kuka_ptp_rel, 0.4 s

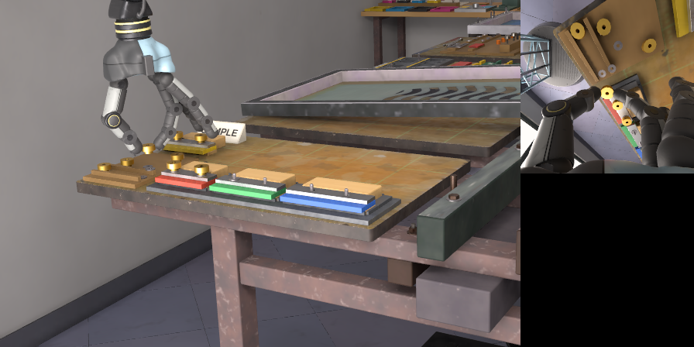R joints -35 17 -10 141 7 21 6, 429 175 79, 3 1 -100, 98 21 3, 20, tips 0 -23 176, 30 108 169, 0 20 178, -30 108 169. Torso joints 589. Base. Camera 295 -1281 431, 21 94 -28, 97 -24 -6

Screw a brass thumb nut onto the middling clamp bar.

PTP_REL {A1 6.63, A2 0.25, A3 4.79, A4 -0.63, A5 -2.40, A6 0.15, A7 -15.62}
GRIP(4.9)
